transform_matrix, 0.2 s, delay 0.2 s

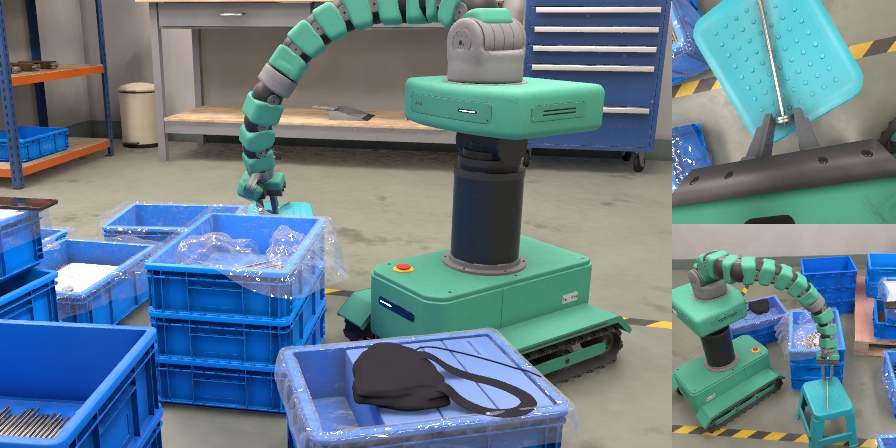R 297 -536 283, -29 -28 -92, -70 72 0, 28. Camera 1197 1221 812, -52 -81 -28, -84 54 0
matrix: -0.657 -0.696 -0.291 0.297 -0.639 0.718 -0.276 -0.536 0.401 0.005 -0.916 0.283; gripper: 0.028

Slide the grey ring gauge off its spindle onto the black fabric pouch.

matrix: -0.681 -0.696 -0.228 0.304 -0.659 0.718 -0.224 -0.531 0.320 -0.003 -0.948 0.291; gripper: 0.000
